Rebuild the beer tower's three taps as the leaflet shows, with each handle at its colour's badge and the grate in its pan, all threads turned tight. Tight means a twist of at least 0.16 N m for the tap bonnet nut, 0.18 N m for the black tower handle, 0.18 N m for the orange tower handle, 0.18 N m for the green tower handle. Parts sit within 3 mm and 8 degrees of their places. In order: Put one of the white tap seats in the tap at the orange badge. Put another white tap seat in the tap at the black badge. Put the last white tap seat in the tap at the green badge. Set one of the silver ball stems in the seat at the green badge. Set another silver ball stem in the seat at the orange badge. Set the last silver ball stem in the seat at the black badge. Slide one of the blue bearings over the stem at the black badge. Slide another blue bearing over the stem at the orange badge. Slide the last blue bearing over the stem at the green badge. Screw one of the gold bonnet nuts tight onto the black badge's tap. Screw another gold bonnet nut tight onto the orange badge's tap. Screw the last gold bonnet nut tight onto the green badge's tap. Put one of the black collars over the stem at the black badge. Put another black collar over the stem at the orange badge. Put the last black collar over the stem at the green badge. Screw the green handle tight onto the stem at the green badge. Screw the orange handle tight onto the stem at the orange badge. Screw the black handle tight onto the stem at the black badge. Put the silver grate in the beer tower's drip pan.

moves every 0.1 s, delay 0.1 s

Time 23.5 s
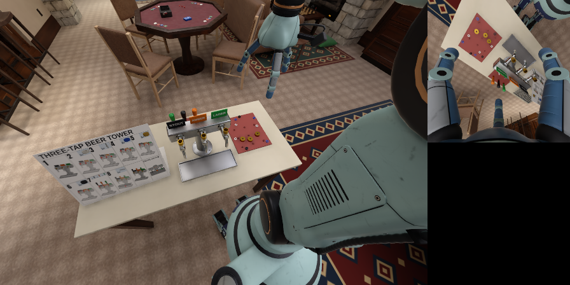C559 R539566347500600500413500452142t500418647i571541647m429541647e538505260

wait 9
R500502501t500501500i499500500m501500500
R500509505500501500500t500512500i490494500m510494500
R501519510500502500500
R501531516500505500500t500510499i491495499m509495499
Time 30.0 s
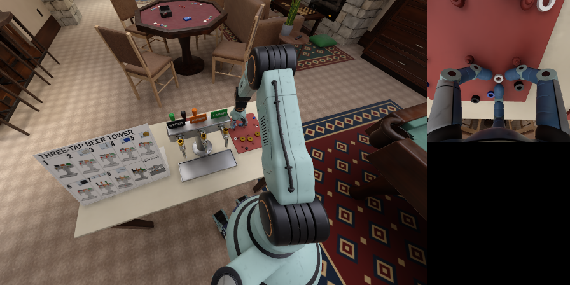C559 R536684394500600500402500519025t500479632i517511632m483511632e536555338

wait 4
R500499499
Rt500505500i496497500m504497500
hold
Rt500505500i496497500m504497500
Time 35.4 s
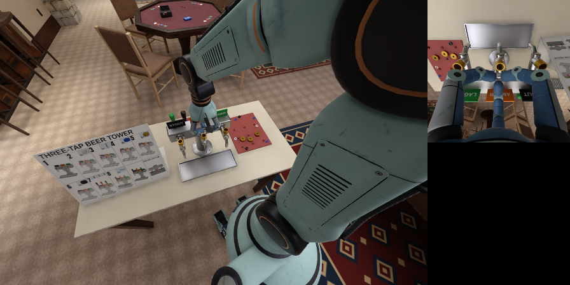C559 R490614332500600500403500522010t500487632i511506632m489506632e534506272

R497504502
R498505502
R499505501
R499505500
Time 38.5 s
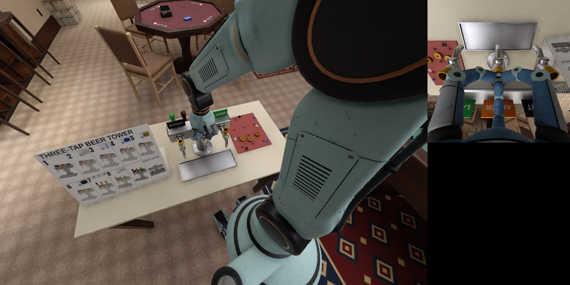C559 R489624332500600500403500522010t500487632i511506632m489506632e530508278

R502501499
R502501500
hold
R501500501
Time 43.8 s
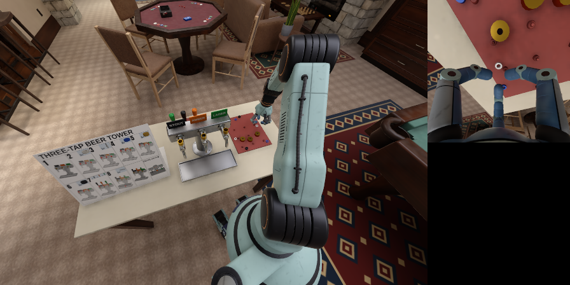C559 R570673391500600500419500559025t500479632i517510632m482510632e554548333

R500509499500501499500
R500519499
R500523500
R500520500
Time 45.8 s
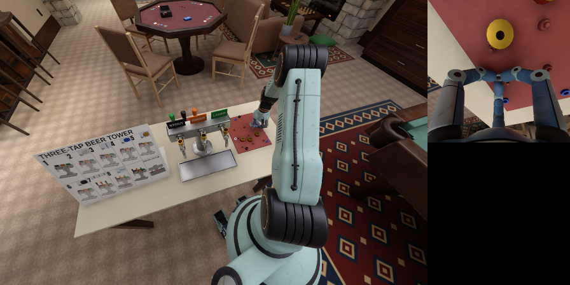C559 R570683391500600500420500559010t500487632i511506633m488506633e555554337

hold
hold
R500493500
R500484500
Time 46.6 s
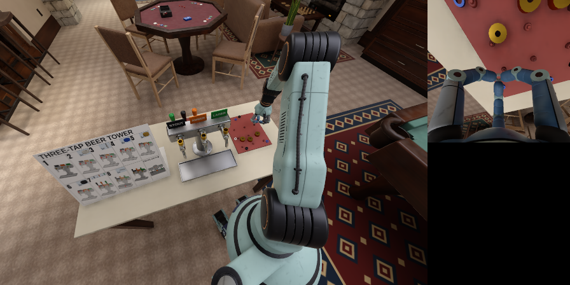C559 R568669390501600500419500559010t500487632i511506632m488507632e553546332

R480451483499496500500
R476455479499496500500
R473458475499496500500
R471461471499496501500
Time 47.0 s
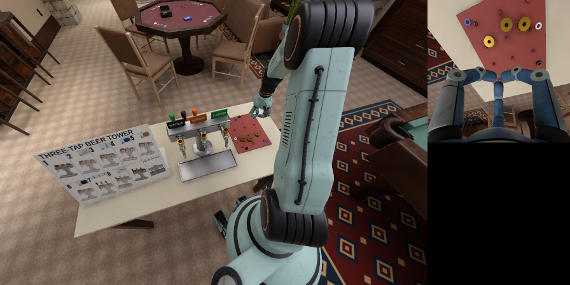C559 R559648382501600500416501554010t500487632i511506632m488507632e547531320

R470466468499496501500
R469469465499495500500
R469472464499495500500
R467473463499495500500
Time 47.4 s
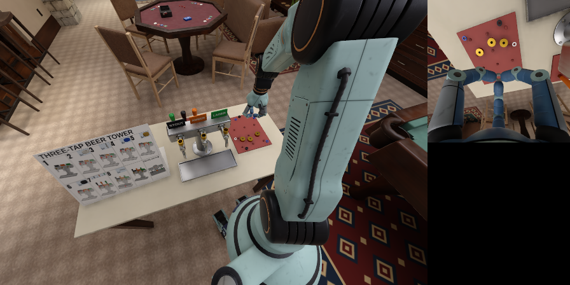C559 R546634368501600500412501548010t500487632i511506632m488507632e541518303

R465475463499495501500
R463477463499495501500
R461479465499495500500
R457480468499495500500
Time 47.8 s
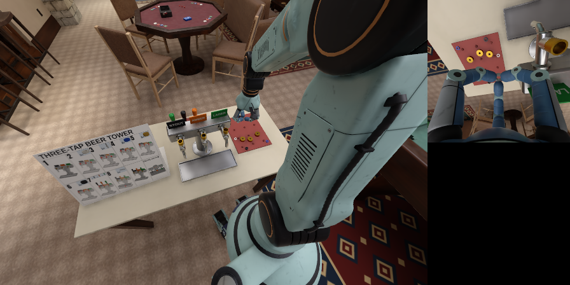C559 R531623353501600500409501541010t500487632i511506632m488507632e537510285

R453482472499495501500
R451484476499495501500
R449486480499495501500
R447488482499495501500
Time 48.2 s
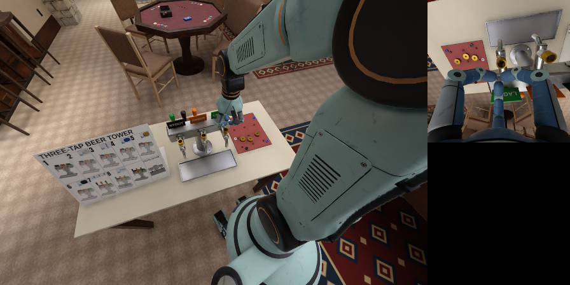C559 R511616341501600500406501534010t500487632i511506632m488507632e536506273

R447490484499495501500
R445491485499495501500
R445494485499496501500
R446497483500496501500
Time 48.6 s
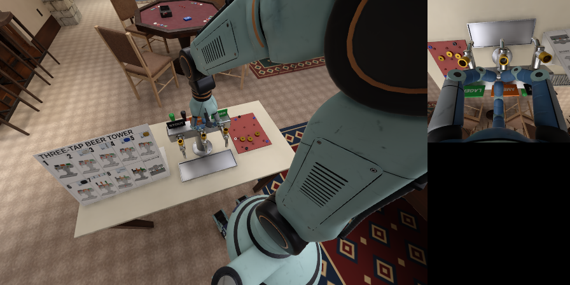C559 R488611334501600500404501528010t500487632i511506632m488507632e534507273

R449501481500496501500
R454506480499497501500
R468510485499498501500
R483513492
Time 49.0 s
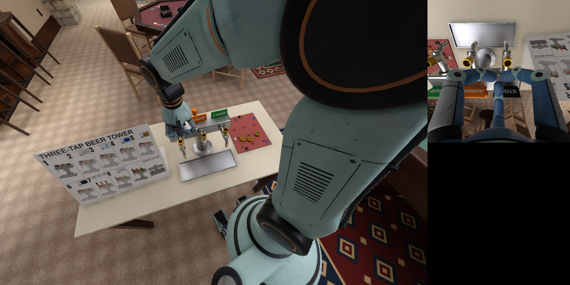C559 R468612326502600500403502523010t500487632i511506632m488507632e527509277

R494510497
R497505499
hold
R499501499500499501500
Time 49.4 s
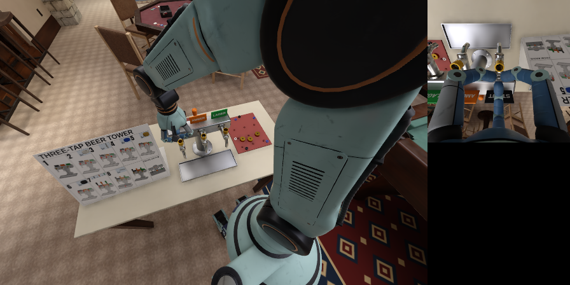C559 R465615325501600500403501522010t500487632i511506632m488507632e524510278

hold
hold
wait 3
R500501501
R500503502
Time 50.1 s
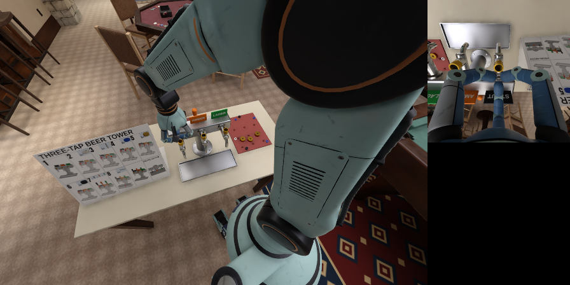C559 R465616325500600500402500521010t500487632i511506632m488507632e524510278

R499505501
R499505501
R500505500
R500506500
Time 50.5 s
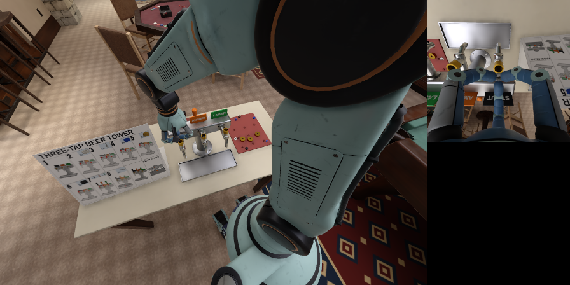C559 R465618325500600500402500521010t500487632i511506632m488507632e523510279

R500506500t500502500i495498497
R500505500
R500505500
R500506500
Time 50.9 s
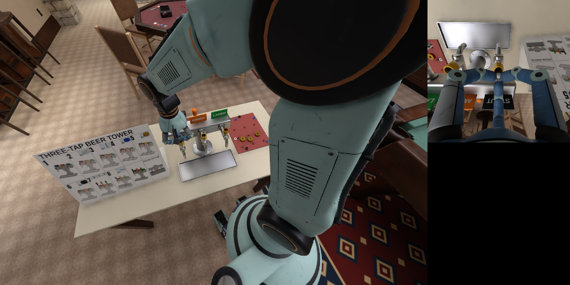C559 R465620325500600500402500521010t500487633i511506632m488506632e522511280

R500506500
R500506500
R500505500t500503498i496498497m505498497
R500505500
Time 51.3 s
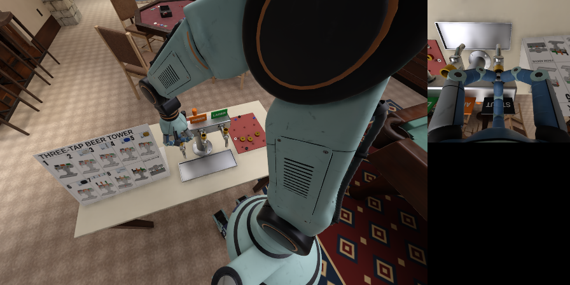C559 R465623325500600500402500521010t500487633i511506632m488506632e521511281

R500504500
R500503500
R500503500
R500503500
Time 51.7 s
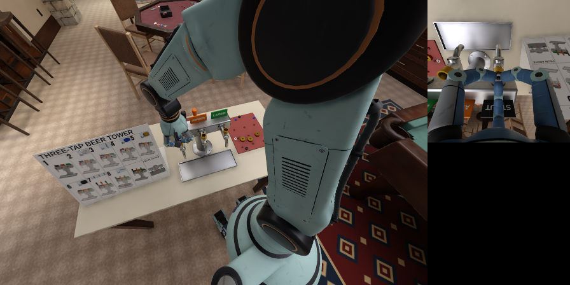C559 R465624325500600500402500521010t500487633i511506632m488506632e520512281

R500499500
hold
hold
hold
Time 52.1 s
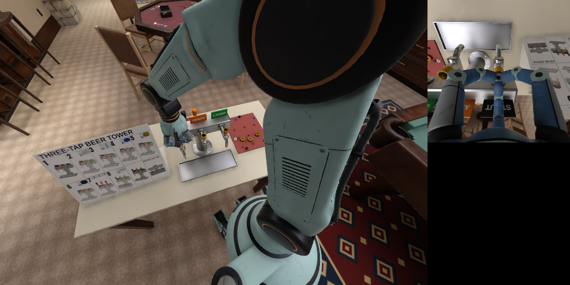C559 R465624325500600500402500521010t500487633i511506632m488506632e520512281

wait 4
R500501500
R500501499
hold
hold
R501500500
R501501501
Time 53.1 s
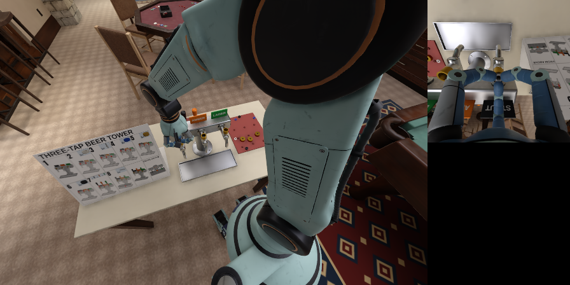C559 R465624325500600500402500521010t500487633i511506632m488506632e520512281

hold
R500500501
R500500501
R499501501t500503497m504498498
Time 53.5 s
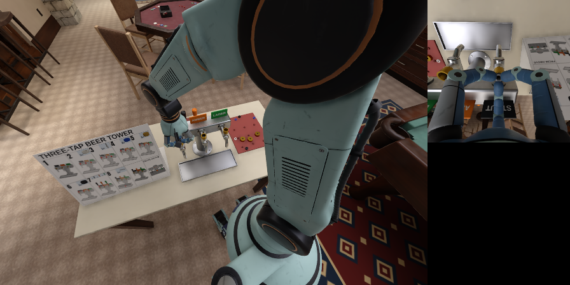C559 R465624325500600500402500521010t500487633i511506632m488506632e520512281

hold
R499500500
hold
R500501500
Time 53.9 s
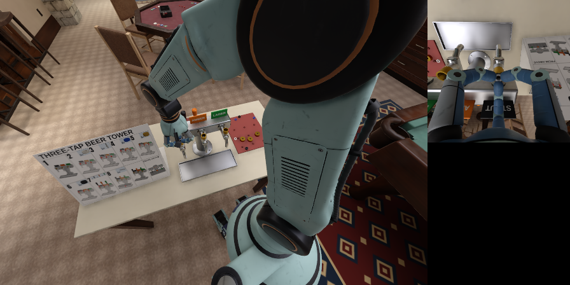C559 R465625325500600500402500521010t500487632i511506632m488506632e520512282

hold
hold
hold
R500499500t500502499i498499499m502499499
Rt500499500i499500500m501500500
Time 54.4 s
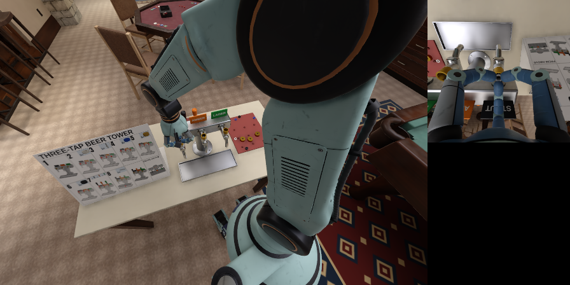C559 R465625325500600500402500521010t500487632i511506632m488506632e520512282

Rt500498500i502501500m498501500
Rt500495500i504502500m496502500
Rt500494500i507504500m494504500
Rt500495500
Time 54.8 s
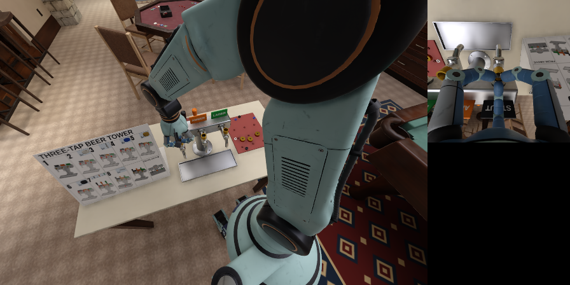C559 R465625325500600500402500521014t500485632i512507632m487507632e520512282

hold
R500499500
R501494500
R503487500
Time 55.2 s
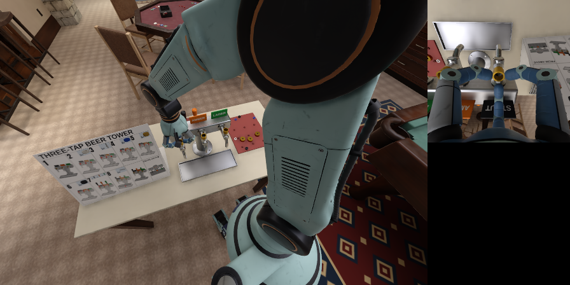C559 R465624325500600500402500521025t500480632i517510632m483510633e520512282

R512478503
R523473506500501500500
R536476509500504500500
R545484511500506499500
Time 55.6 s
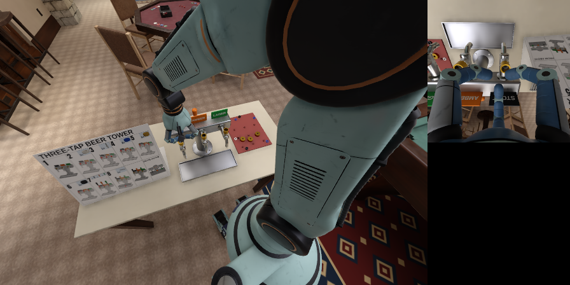C559 R470616327500600500402500522025t500479632i518510632m482510633e527509277

R550492513500508499500
R552497513500509499500
R552500513500510499500
R553500513500510499500
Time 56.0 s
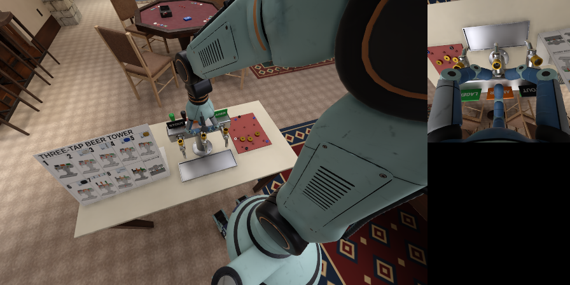C559 R491611332500600500406500533025t500479632i518510632m482510633e536506271

R553500514500510499500
R553501514500510499500
R553503514500510499500
R553505514500510499500
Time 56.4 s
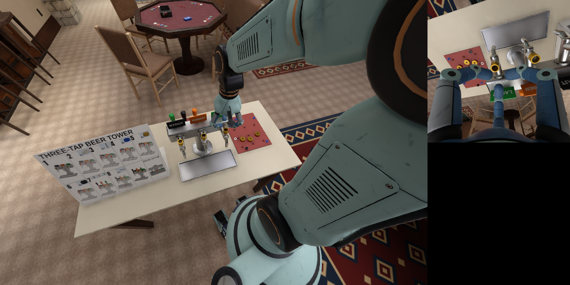C559 R514611337499600499411499546025t500479632i518510632m482510633e538505267

R549513514500509498500
R546522515501509498500
R537534515501510499500
R527543514500510499500
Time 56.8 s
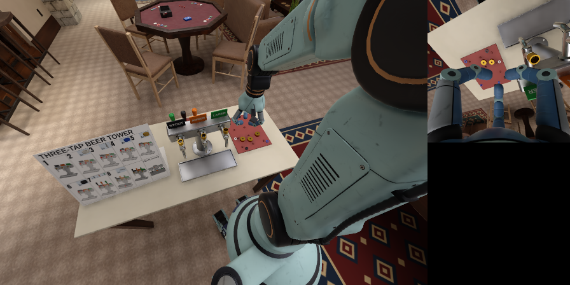C559 R535616343499600499419500558025t500479632i518510632m482510633e538506271

R516550512500510498500
R508553511501510499500
R502554512501509499500
R498553514500508499500
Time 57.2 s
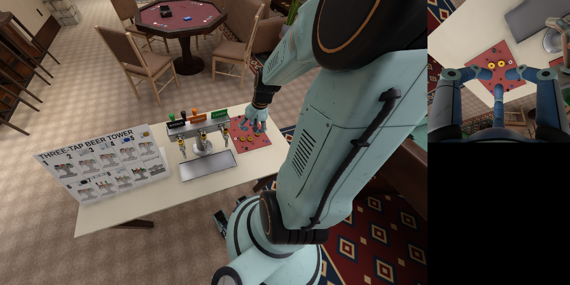C559 R543636349500600499428500570025t500479632i518510632m482510633e539511289

R493552518500505500500
R490550521501502500500
R486545524
R482540525
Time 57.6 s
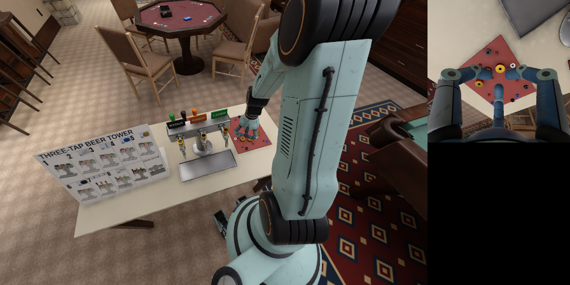C559 R541658356500600499434501575025t500479632i518510632m482510633e538523310

R484529521
R488519515
R493510508
R496504503
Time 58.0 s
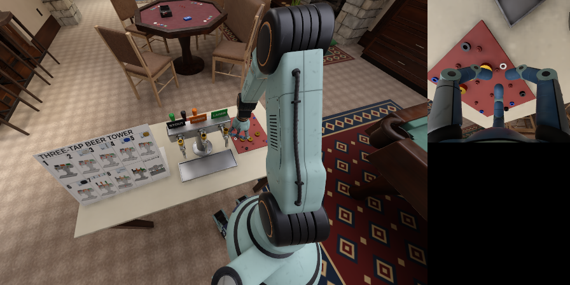C559 R535671365501600499434501575025t500479632i518510632m482510633e534534322

R499502501
hold
hold
hold
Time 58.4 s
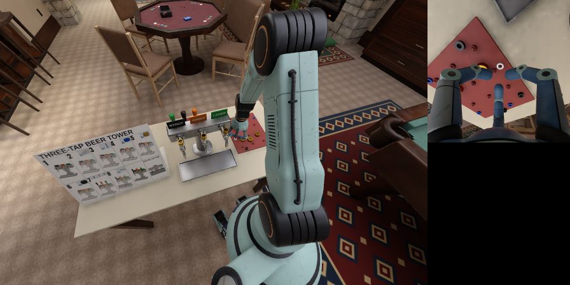C559 R534673366500600500434500575025t500479632i518510632m482510633e534535323

R499509500
R498519500
R498522501
R499520501
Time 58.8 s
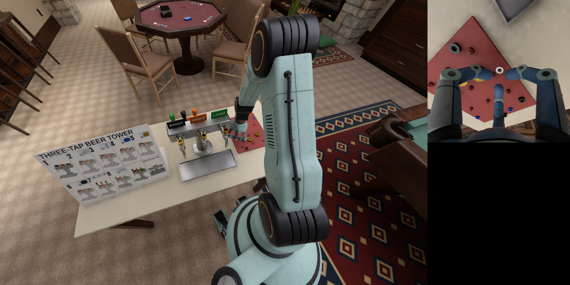C559 R533678366500600500434501575025t500479632i518510632m482510633e533537325

R499514500
R500508499
R500503499
R500501500
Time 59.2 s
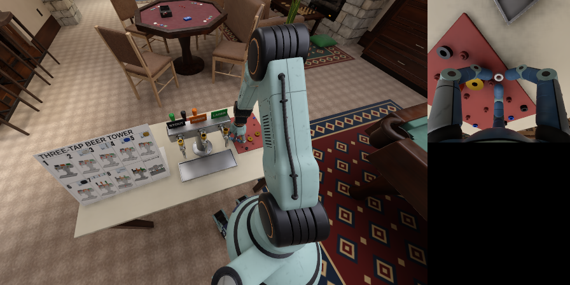C559 R533683366500600500434500575025t500479632i518510632m482510633e533542329

hold
Rt500505500i496498500m504497500
hold
Rt500505500i496498500m504497500
Rt500504500i496497500m505498500
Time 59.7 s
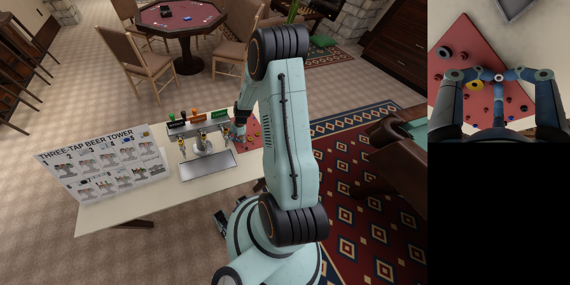C559 R533683366500600500434500575017t500484632i515509632m485508633e533542329

Rt500504500i496497500m505498500
Rt500504500i496497500m505498500
Rt500504500i496498500m505497500
Rt500501499i498499498m502498498
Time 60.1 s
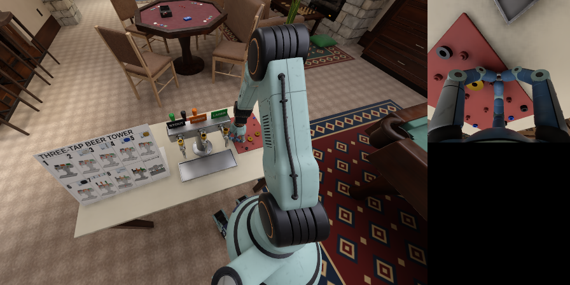C559 R533683366500600500434500575010t500487633i512506633m489506634e533542329

Rt500503497i495497495m505497495
hold
Ri495498496
hold
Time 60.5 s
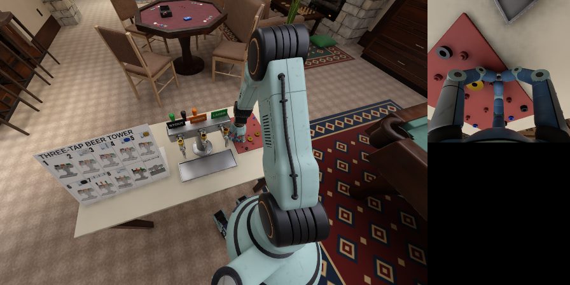C559 R533683366500600500434500575010t500487633i512506633m489506633e533542329

hold
R500495500
R501488499
R503478496
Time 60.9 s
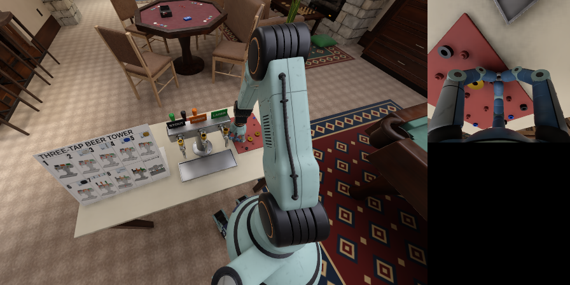C559 R533681366500600500434500575010t500487633i512507632m489506633e533541328

R505470492
R510464484
R515461477500499500500
R515459475500496500500
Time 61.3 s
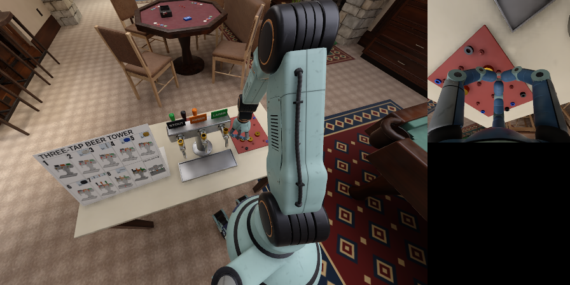C559 R536668361500600500434500575010t500487633i511507632m489506633e535532320

R513458475499492500500
R508456479499488500500
R504453483499486500500
R499451487499485500500
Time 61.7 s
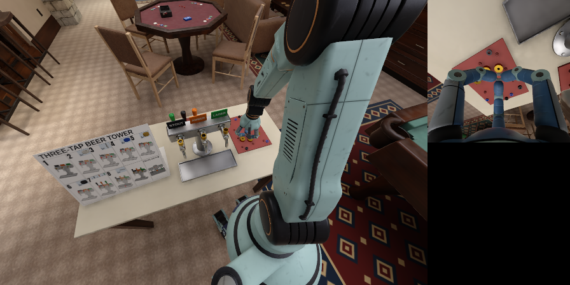C559 R541649351500600501424499565010t500487633i511507632m489506633e538518302

R496450489499484500500
R493451491499484499500
R490451493499485499500i496497498
R485452493499485500500
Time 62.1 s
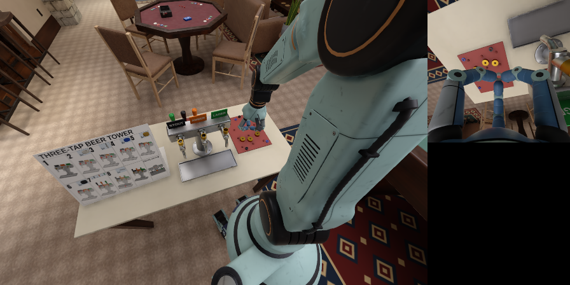C559 R539628346500600500411500546010t500487633i511507632m489506633e538509283

R479456492500485500500
R469466491500485500500
R461479491499487500500
R456494492499492501500
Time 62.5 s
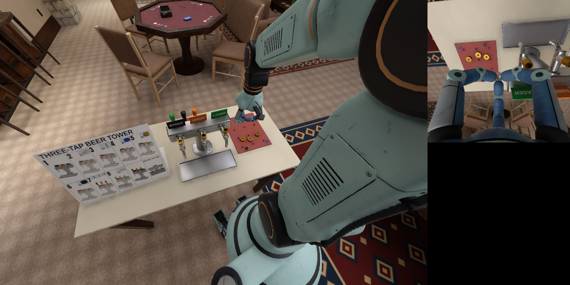C559 R528611343501600501404500526010t500487633i512507633m489506632e538505268

R458506494499497501500
R471513496i495497496m505498497
R485514498
R494510500
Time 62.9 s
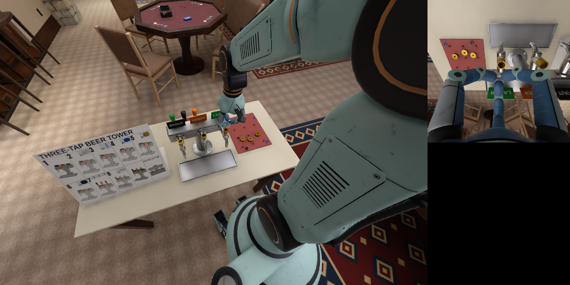C559 R514613340501600500402501522010t500487633i512507633m489506632e538506269

R498505500
hold
hold
hold
hold
